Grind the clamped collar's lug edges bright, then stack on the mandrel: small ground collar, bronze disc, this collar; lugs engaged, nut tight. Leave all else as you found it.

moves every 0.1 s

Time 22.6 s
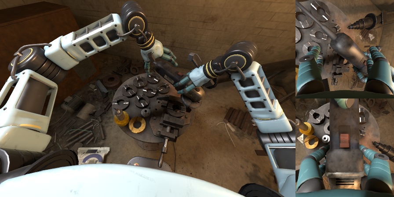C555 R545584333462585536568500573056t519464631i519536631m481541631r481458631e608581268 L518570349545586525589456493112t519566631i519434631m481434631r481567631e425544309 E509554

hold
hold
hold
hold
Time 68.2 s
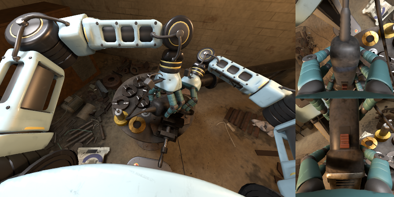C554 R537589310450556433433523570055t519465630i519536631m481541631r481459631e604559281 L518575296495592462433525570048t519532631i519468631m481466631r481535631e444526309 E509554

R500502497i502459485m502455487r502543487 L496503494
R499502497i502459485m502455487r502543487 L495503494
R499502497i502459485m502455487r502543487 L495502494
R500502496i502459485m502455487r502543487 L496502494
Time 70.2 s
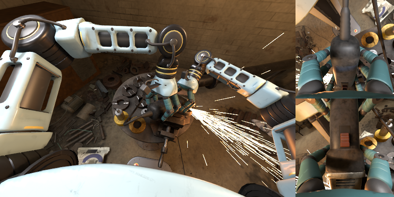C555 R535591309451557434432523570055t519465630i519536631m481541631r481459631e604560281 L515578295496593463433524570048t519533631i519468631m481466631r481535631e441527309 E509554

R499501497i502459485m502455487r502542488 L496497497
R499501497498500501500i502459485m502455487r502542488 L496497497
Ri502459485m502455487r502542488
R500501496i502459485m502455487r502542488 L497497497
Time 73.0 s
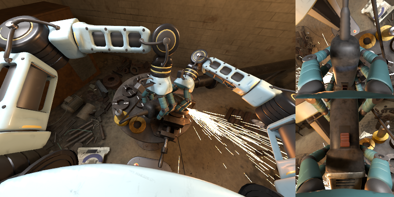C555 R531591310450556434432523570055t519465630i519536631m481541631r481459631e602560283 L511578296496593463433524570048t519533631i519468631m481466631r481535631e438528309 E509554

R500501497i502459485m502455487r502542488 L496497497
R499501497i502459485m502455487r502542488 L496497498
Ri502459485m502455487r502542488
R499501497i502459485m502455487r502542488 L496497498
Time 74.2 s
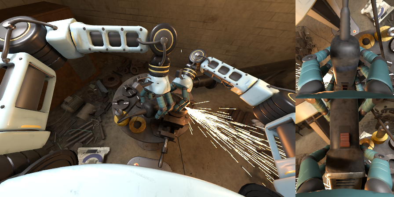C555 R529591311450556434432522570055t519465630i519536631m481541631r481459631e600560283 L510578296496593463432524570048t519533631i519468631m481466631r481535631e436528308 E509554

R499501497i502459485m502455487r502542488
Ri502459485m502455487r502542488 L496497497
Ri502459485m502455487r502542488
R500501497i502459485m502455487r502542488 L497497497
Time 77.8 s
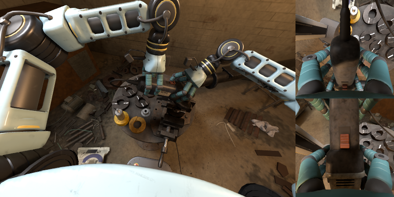C554 R531580319430570484488511599055t519465630i519536631m481541631r481459631e617552270 L506570317488598487488512599048t519532631i519468631m481466631r481535631e438526308 E509554

R507496505506522496500i502459484m502455487r502543487e513493482 L501502522506522496500
R507497505505521496500i502459484m502455487r502543487e512492483 L502502522505521496500
R507497505504520496500i502459485m502456487r502543488 L504503522505521496500
R508496505503519496500i502459485m502456487r502543487 L505502522504520496500
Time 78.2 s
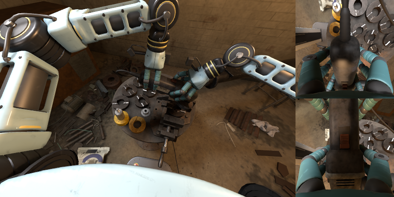C554 R533580322432573505512505599055t519464630i519535631m481541631r481459631e621549263 L507571326491599495512506599048t519532631i519468631m481466631r481535631e439527309 E509554

R508496506503518496500i502459485m502456487r502543487 L506503522503519496500
R508497506502518495500i502459485m502456487r502543487 L507503522502518496500
R508497506501517495500i502459485m502456487r502543487 L508504522502517495500
R509497507500516496500i502459485m502456487r502543487 L509504522501517495500
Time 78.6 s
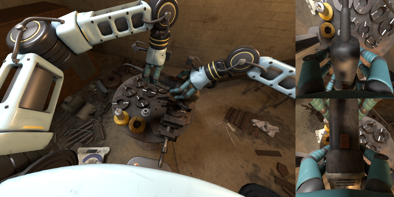C554 R536580325439576520533502595055t519464630i519535631m481541631r481459631e623547260 L511572334495600498532503595048t519532631i519468631m481466631r481535631e441529310 E509554

R509498507500515496500i502459485m502456487r502543487 L510504521500516495500
R509498508499515495500i502459485m502456487r502543487 L512505522500516496500
R510499508499516495500i502459485m502456487r502543487 L514506523499516495500
R511499509498517495500i502459485m502456487r502543487 L516508525499517495500
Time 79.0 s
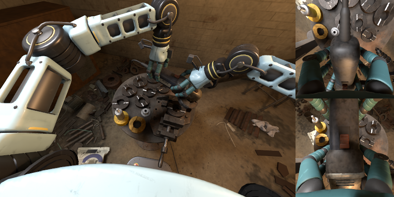C554 R539581329447580529549501587055t519464630i519535631m481541631r481459631e623546260 L516575342500600497549502587048t519532631i519468631m481466631r481535631e446531310 E509554

R513500510497518495500i502459485m502456487r502543487 L519508526498518494500i501541482m501542483r501457483
R513499511497518494500i502459485m502456487r502543488 L521509526498519494500
R512499509498516495500i502459485m502456487r502543487 L519508523498517495500
R508497505499511496500i502459485m502456487r502543487 L512504514i501541482m501542483r501458484
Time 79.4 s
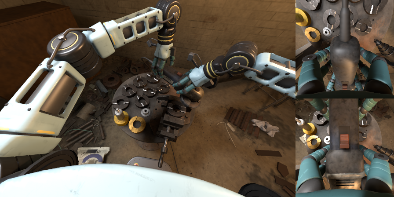C555 R543583333458584536566500576055t519464630i519535631m481541631r481459631e622544261 L523578351505600493566502575048t519532631i519468631m481467631r481535631e456535310 E509554

Ri502459485m502456487r502543487 L505501505501506498500
Ri502459485m502456487r502543487 Li501541482m501542483r501458483
Ri502459485m502456487r502543487
Ri502459485m502456487r502543487
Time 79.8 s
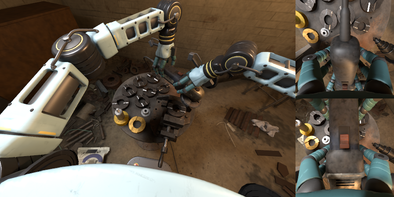C554 R544583334460584537568499574055t519464630i519535631m481541631r481459631e622544262 L524578352506600494568501574048t519532631i519468631m481467631r481535631e459535310 E509554

Ri502459485m502456487r502543487
Ri501459485m502456487r502543487
Ri501459485m502456487r502543487
Ri501459485m502456487r502543487
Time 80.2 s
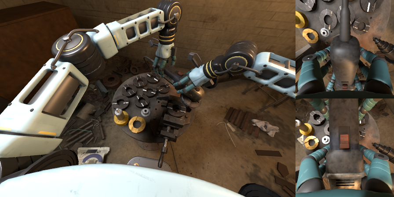C555 R544583334460584537568499574055t519464630i519535631m481541631r481459631e622544261 L524578352506600494568501574048t519532631i519468631m481467631r481535631e459535310 E509554

R499495497i501459485m502456487r502543487
Ri501459485m501456487r502543487
Ri501459485m501456487r501543487
Ri501459485m501456487r501543488
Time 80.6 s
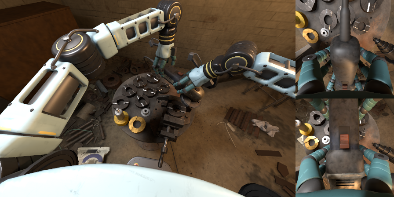C555 R544583334460584537568499574055t519464630i519535631m481541631r481459631e622544261 L524578352506600494568501574048t519532631i519468631m481466631r481535631e459535310 E509554

Ri501459485m501456487r501543488
Ri501459485m501456487r501543487
Ri501459485m501456487r501543487
Ri501459485m501456487r501543487
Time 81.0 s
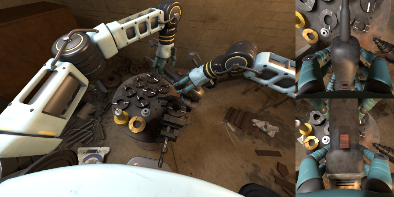C555 R544583334460584537568499574055t519464630i519535631m481541631r481459631e622544261 L524578352506600494568501574048t519532631i519468631m481467631r481535631e459535310 E509554

Ri501459485m501456487r501543487
Ri501459485m501456487r501543487
Ri501459485m501456487r501543487
Ri501459485m501456487r501543487
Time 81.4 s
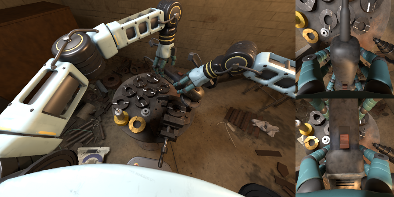C555 R544583334460584537568499574055t519464630i519535631m481541631r481459631e622544261 L524578352506600494568501574048t519532631i519468631m481466631r481535631e459535310 E509554

Ri501459485m501456487r501543488
Ri501459485m501456487r501543488
Ri501459485m501456487r501543487
Ri501459485m501456487r501543487
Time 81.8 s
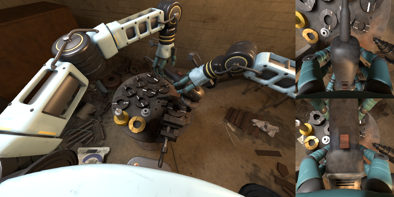C555 R544583334460584537568499574055t519464630i519535631m481541631r481459631e622544261 L524578352506600494568501574048t519532631i519468631m481467631r481535631e459535310 E509554

Ri501459485m501456487r501543487
Ri501459485m501456487r501543488
Ri501459485m501456487r501543488
Ri501459485m501456487r501543487
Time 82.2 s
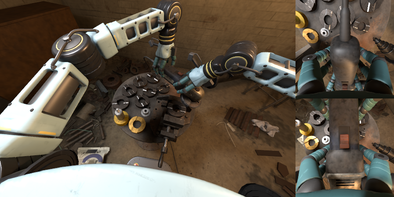C555 R544583334460584537568499574055t519464630i519535631m481541631r481459631e622544261 L524578352506600494568501574048t519532631i519468631m481466631r481535631e459535310 E509554

hold
hold
hold
hold
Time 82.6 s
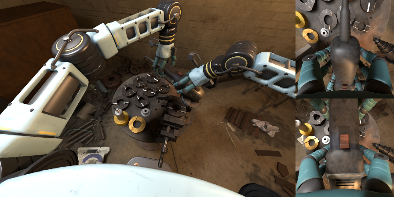C555 R544583334460584537568499574055t519464630i519535631m481541631r481459631e622544261 L524578352506600494568501574048t519532631i519468631m481467631r481535631e459535310 E509554

hold
hold
hold
hold
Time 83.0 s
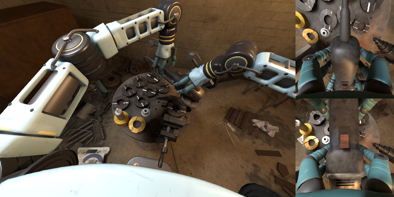C555 R544583334460584537568499574055t519464630i519535631m481541631r481459631e622544261 L524578352506600494568501574048t519532631i519468631m481466631r481535631e459535310 E509554

hold
hold
hold
hold
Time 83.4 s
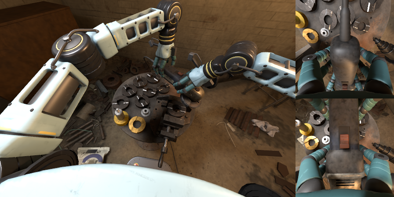C555 R544583334460584537568499574055t519464630i519535631m481541631r481459631e622544261 L524578352506600494568501574048t519532631i519468631m481467631r481535631e459535310 E509554

hold
hold
hold
hold
